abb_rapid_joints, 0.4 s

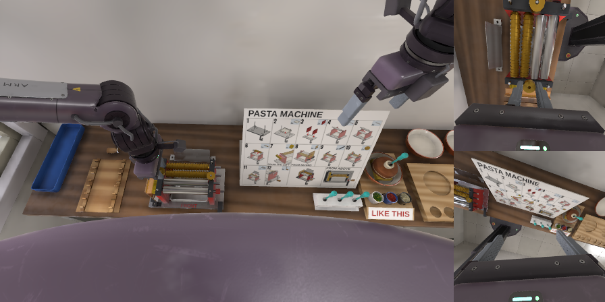R joints 156 58 -137 126 -83 31 127, 377 -278 437, 0 0 -100, 34 -94 0, 110. L joints 95 49 -124 120 -61 -12 66, 359 196 171, 0 0 -100, -100 3 0, 26. Torso joints 932. Base. Head 0 63. Camera 119 -1 772, 45 0 -89, 0 -100 0
T_ROB_R: MoveAbsJ [155.7,57.9,-137.4,126.3,-82.6,31.3,126.6], vmax, fine, tool0;
T_ROB_R: g_MoveTo 110.0;
T_ROB_L: MoveAbsJ [95.4,48.6,-124.2,120.4,-61.4,-11.6,66.2], vmax, fine, tool0;
T_ROB_L: g_MoveTo 25.8;
Set_torso [931.7];
Set_base [0.0,0.0,0.0];
Set_head [-0.1,62.9];

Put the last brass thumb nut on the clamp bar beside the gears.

T_ROB_L: MoveAbsJ [95.2,48.9,-124.5,120.1,-61.1,-11.7,65.6], vmax, fine, tool0;
T_ROB_L: g_MoveTo 0.0;
